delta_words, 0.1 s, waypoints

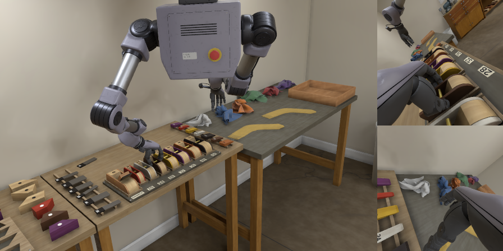R 110 681 1890, -5 100 -5, 21 6 98, 96, tips 15 -12 123, 26 105 124, 5 106 125, -16 106 122, -40 102 103. L -217 792 1460, 4 99 13, -75 12 -66, 35, tips 16 -22 124, 23 -72 125, 5 -72 125, -12 -43 55, -28 -40 51. Base. Camera 1698, -2 39 92, 100 6 0

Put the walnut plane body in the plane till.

R near 1t500500500 L left 1 down 2 away 1 tipnear 1 tipright 1 close 14t507449473i498529490m500526488r500501501l500500500 B500500500
